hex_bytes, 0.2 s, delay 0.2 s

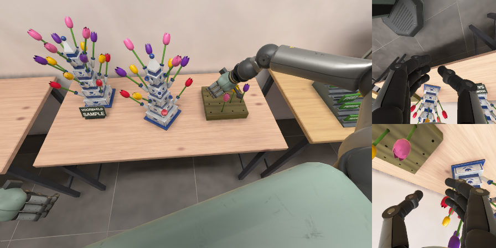R 149 567 606, -34 83 45, -70 10 -71, 44, tips 0 -31 145, 23 30 146, 0 30 147, -23 30 146. L -440 557 89, 20 96 18, -89 11 45, 14, tips 0 16 145, 23 -15 146, 0 -15 147, -23 -15 147. Base. Head -19 55. Camera 832, 0 82 57, 100 0 0

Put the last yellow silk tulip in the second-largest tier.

8B25C682B7B189B839A61800800800800800800800800800800800800800800800800800800E36800800800800800800800800800800800800800800800800800
